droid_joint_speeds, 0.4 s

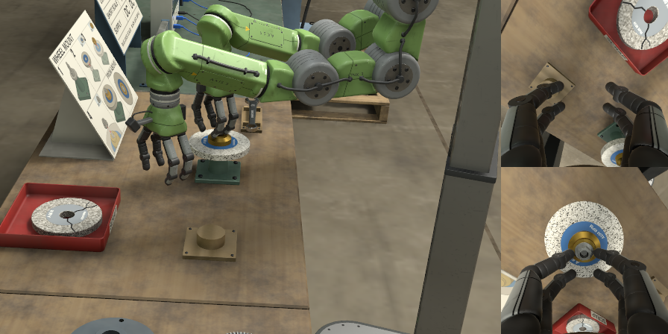R joints -41 27 32 50 126 140 18, 487 160 133, -1 0 -100, -86 51 0, 28, tips 18 -22 146, 18 22 147, -18 22 147, -18 -22 147. L joints 30 2 71 34 128 137 -114, 497 442 151, 0 0 -100, 85 -52 0, 61, tips 19 39 146, 18 -39 146, -18 -39 146, -18 39 146. Torso joints 822. Base. Camera -59 1766 895, 24 -86 -45, -95 -30 6

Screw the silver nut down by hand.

[-0.04, -0.25, 0.42, -0.20, 0.07, -0.09, -2.03, 0.78, 0.000, 0.000, 0.000, 0.000, 0.000, 0.000, 0.000, 0.000, 0.000, 0.000, 0.000, 0.000, 0.00, 0.00, 0.00, 0.00, 0.00, 0.00, 0.00, 0.51, 0.000, 0.000, 0.000, 0.000, 0.000, 0.000, 0.000, 0.000, 0.000, 0.000, 0.000, 0.000, 0.000, 0.000, 0.000, 0.000]
